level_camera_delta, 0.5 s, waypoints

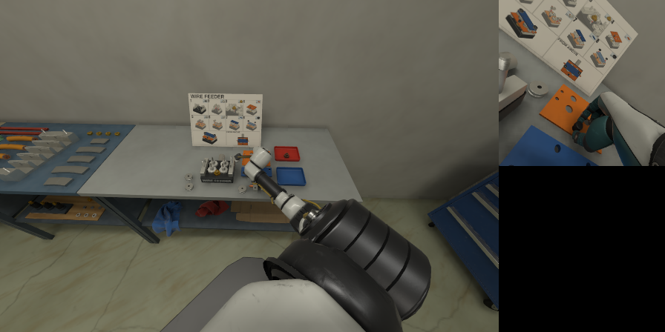R 40 651 638, 1 98 21, 3 -21 98, 7, tips 15 30 125, 16 60 126, 6 44 74, -10 40 66, -22 39 59. Base. Head -43 47. Camera 675, 0 73 68, 100 0 0

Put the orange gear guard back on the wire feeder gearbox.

R500489500500500500493t501511497i501491496m500500494r500500494l502500496 B500500500
